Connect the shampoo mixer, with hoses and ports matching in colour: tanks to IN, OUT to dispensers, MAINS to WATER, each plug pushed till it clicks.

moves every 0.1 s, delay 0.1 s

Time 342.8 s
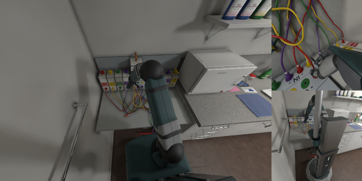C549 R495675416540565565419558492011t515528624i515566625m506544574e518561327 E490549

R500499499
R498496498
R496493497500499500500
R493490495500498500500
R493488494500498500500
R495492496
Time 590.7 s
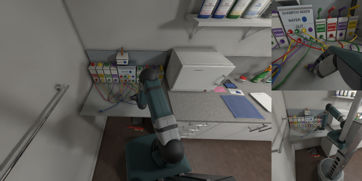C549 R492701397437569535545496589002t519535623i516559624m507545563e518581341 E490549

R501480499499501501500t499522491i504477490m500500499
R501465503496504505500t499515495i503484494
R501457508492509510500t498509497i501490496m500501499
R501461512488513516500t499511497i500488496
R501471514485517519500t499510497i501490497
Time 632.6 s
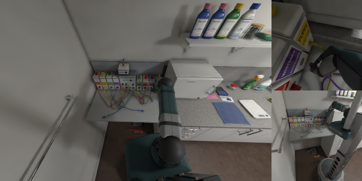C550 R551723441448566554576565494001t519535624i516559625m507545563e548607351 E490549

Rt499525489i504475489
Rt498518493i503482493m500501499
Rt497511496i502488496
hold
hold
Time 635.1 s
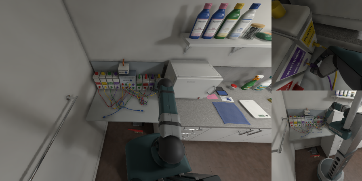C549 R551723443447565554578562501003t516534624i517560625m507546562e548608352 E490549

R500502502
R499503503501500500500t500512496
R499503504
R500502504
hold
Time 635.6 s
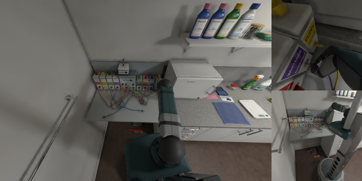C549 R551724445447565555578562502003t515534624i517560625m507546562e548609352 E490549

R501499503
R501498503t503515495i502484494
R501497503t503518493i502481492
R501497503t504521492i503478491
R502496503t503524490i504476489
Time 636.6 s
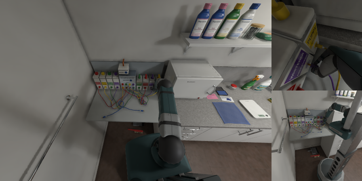C549 R552723446447565555578562502002t514535624i516560625m507546562e549610352 E490549

R500500500
R500500498
R500500496
R500500495
R500500495t503521492i504478491
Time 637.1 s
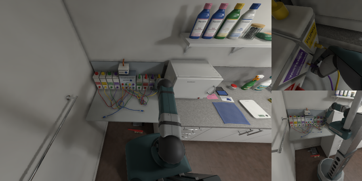C549 R552723445447565555578562502002t515535624i516559625m507546562e549609352 E490549

R500500496t502513496i502485495
R500500497t502511497i502487496
hold
Rt501512496
hold
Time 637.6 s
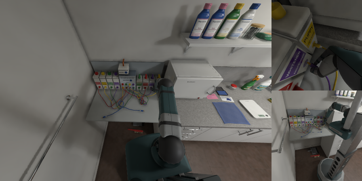C549 R552723443447565555578562502003t517534624i516559625m507546562e549608352 E490549

hold
Rt501515494i503485494
Rt501516494i503484494
R499500500500499500500t500517494i503483493
Ri502483494
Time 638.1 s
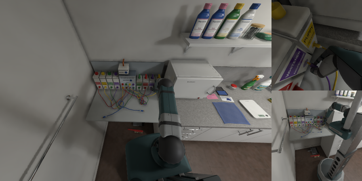C549 R551723443447565555578562502003t517534624i516559625m507546562e549608352 E490549

R499500500501499499500
R499499500
R499499500501499499500
R499500500501499499500
R499500500501499499500
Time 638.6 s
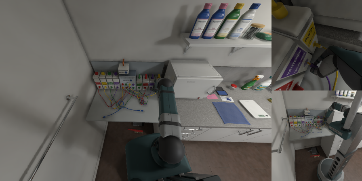C549 R551723444447565555579561504003t516534624i516559625m507546562e549608352 E490549

R499500501
hold
R499500501500499500500
R499501502
R500503503
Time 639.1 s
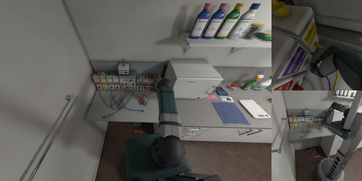C549 R551723444447565555579561506003t516534624i516559625m507546562e548608352 E490549

R500503504
R500502504
R500501502
R500500502
R501498502
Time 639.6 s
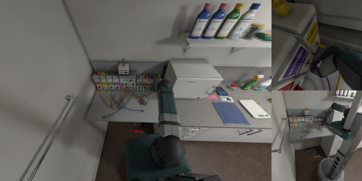C549 R551724446447565554579561506003t516534624i516559625m507546562e548611352 E490549

R502496503t501519493i504481492
R503495503t501522492i504477490
R503496504501500500500t502526490i505474488
R501496504t503529488i504470485
R500496504501500500500t504531486i503467482
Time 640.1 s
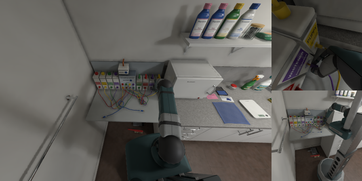C549 R552724446447565554579561505002t514535624i517559626m507546562e549610352 E490549

Rt506535483i507464480
hold
hold
R499499500t506533484i507466482
R500500498t506532485i507468483
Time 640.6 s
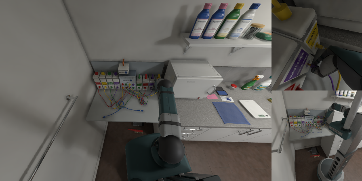C549 R552723446447565555579561505002t514535624i516559625m507546562e549610352 E490549

R500500496t506531485
R500500495t505530486i506469484
R500500495t504524490i505475488
R500500496t503517494i503482493m500500499
Rt502513496i502485495
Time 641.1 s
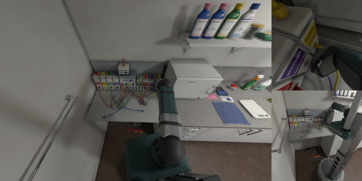C549 R552723444447565555579561505002t515535624i516559625m507546562e549609352 E490549

Rm499500500
Ri502486495
hold
hold
Rt501517494i503484493m500500501
Ri503483493
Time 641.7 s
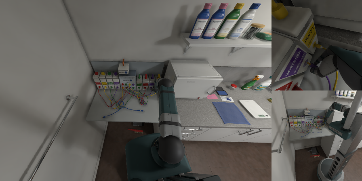C549 R552723444447565555579561505003t516534624i516559625m506546562e549608352 E490549

R499499499
hold
hold
R499500500
hold
R498500500
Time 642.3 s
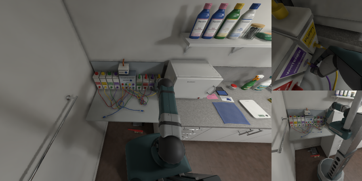C549 R551723443447564555579561505003t516534624i516559625m506546562e549608352 E490549

hold
hold
R500500501
hold
R499501502
R499503503
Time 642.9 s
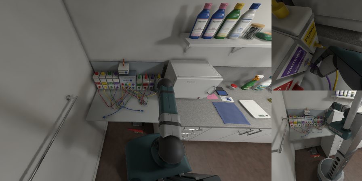C549 R551723444447564555579561506003t516534624i516559625m506546562e548608352 E490549

R500503504
R500502504501500500500
R500501503
R500500502
R501498502
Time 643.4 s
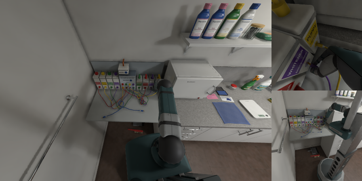C549 R551724445447564555579561506003t516534624i516559625m506546562e548610352 E490549

R502497502
R502496503t503521492i504480492
R502496503t503525490i504476490
Rt504528488i505473487
Rt504530486i503469484
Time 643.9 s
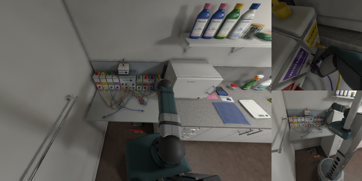C549 R552724446447564555579561506002t515535624i518560626m506546562e549610352 E490549

R500498503t505533484i505465481
Rt506535482i507464480
hold
hold
R500499500t507533484i507466482
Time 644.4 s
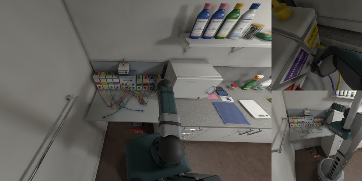C549 R552723446447564555579561506001t514536624i516559625m506546563e549610352 E490549

R500500498t507531485i507467483
R500500496t506530486i506468484
R500500495500500500500t505528488i506471486
R500500495t503521492i504478491m500500499
R500500496t502513496i502485495
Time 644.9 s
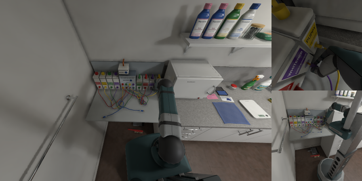C549 R552723444447564555579561506002t516535624i516559625m506546562e549608352 E490549

hold
hold
Ri503486495m500500501
hold
hold
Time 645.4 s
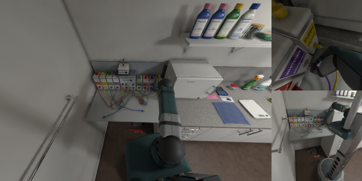C549 R552723444447564555579561506003t517534624i516559626m506546562e549608352 E490549

hold
hold
Rt501517494i502483493
hold
R499500499
R499500499501499500500
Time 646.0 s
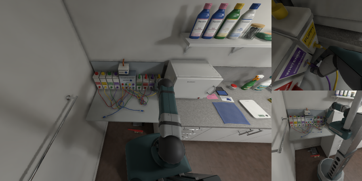C549 R552723444447564555579561506003t517534624i517559625m506546562e549608352 E490549

R499499500501499499500
R499499500501499499500
R499500500501499499500
R498500500
R498500500500499499500
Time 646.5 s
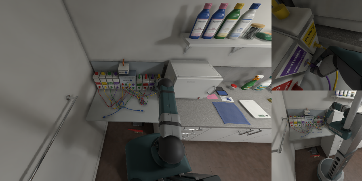C549 R551723444447564556580560508003t517534624i517559625m506546562e549608352 E490549

hold
hold
R500500501501500500500
R500502502
R499503503
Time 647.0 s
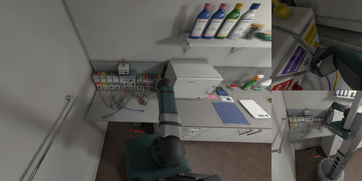C549 R551723444447564556580559509003t517534624i517559625m506546562e548608352 E490549

R499503504
R500502504
R500501503
R501499502
R501498502
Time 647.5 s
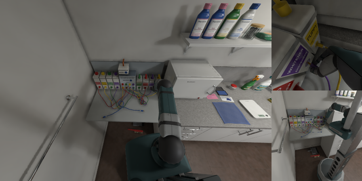C549 R551724446446563556580559509003t517534624i517559625m506546562e548610352 E490549

R502497503t501521492i503480492
R502496504t502525490i504476489
R502496504t503528488i504473487
R501496504t504531485i504469484
Rt505534483i507467482
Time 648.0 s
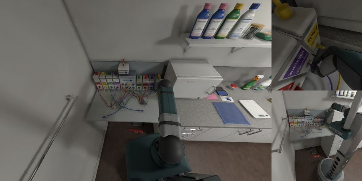C549 R552723446447564555580559509002t515535624i516559625m506546563e549610352 E490549

Rt506535482i508465480
Ri507465480
hold
hold
R500497502t507540477i509460475
R500495503t507541476i509459474
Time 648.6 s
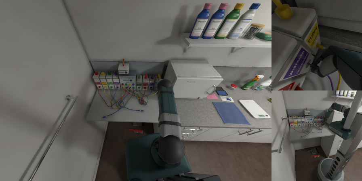C549 R552723446447564555580559509001t515536624i516559625m506546563e549610352 E490549

R500495505i509459473
R499496508
R499496510
R498496512
R498495512501499500500
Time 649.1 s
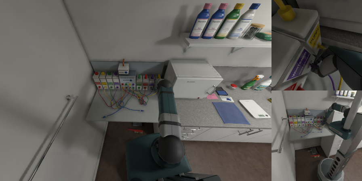C549 R551723448446564555580559508001t514537623i516560625m506546563e549610352 E490549

R498495514
R498495516
R497495517
R497494517
hold
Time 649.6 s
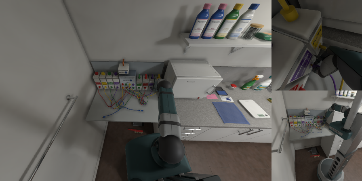C549 R551722450446565554580560508000t509538622i515562626m506546563e548612353 E490549

hold
R497497514t512538478
hold
R498497513
R499498508
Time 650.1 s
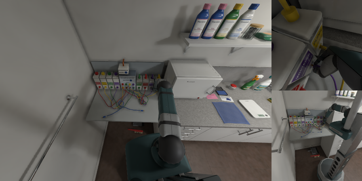C549 R551722450446565554580560508000t507539622i515562626m506546563e548613353 E490549

R500499503
R500499503
R500499504502500500500
hold
hold
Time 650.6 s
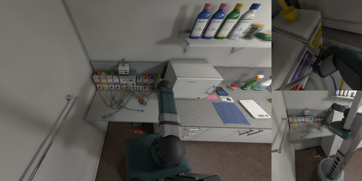C549 R552722449447564555580560508000t509538622i515562626m506546563e549611352 E490549

hold
R499498505
R498497505
R498497507
R497497509
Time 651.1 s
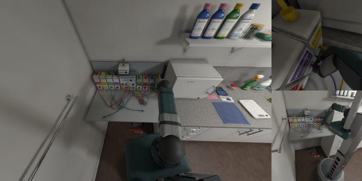C549 R551722449446564555580560508000t508539622i515562626m506546563e548612352 E490549

R497496511
R497496513502499499500
R497496514502498499500
R496496516
R496495518
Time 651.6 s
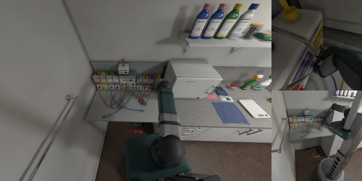C549 R551722451446565554580560508000t506539622i515562626m506546563e548613353 E490549

R496495519
R495495518
hold
hold
R495496518
R496497518
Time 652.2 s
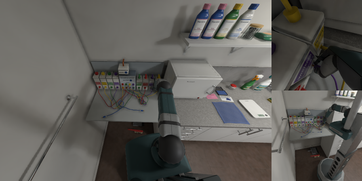C549 R551722451446565553580560507000t504540621i515563626m506546563e548614354 E490549

R496497517
R497498512
R498498508
R498499508
R498499508503500500500
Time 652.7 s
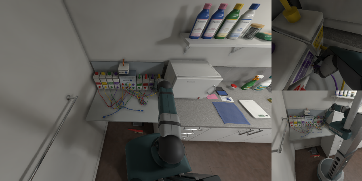C549 R552722450446565554580559508000t505539621i515562625m506546563e549613353 E490549

hold
hold
R498498509
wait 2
R499499504t508521492i505475490
R499500499t500501500i500499500
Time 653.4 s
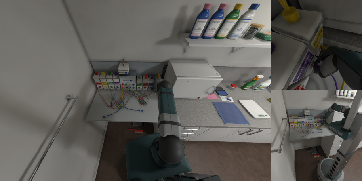C549 R552722450446564555580560508000t505539622i515562625m506546563e549612353 E490549

R499500499t500498500i500502500
R499500498501500500500t500497499i500504500
R499501494500502501500t500497499i500504499
R499501489500505503500i500503500
R500501487500506503500i500501500
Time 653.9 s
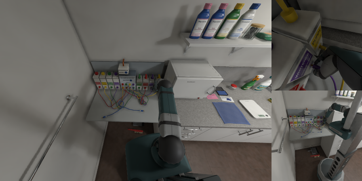C549 R552722448447563556580560508006t505534622i515566625m506546563e549610352 E490549

R500501486500506504500i500499500
R499501486500506504500i500498500
R499501487500506503500t504496501m500499504
R499501492500504502500t507496502m500500504
Rt508496502m500499505
